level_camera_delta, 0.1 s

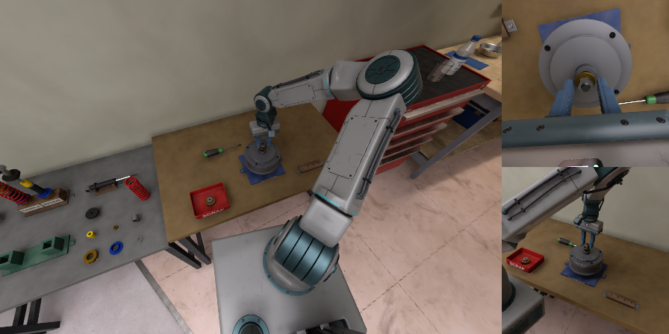R 53 638 561, -1 100 0, -96 -1 -28, 32. Base. Head -12 55. Camera 797, 0 82 57, 100 0 0

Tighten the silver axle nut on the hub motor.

R500500500501439501500 B500500500 E500500
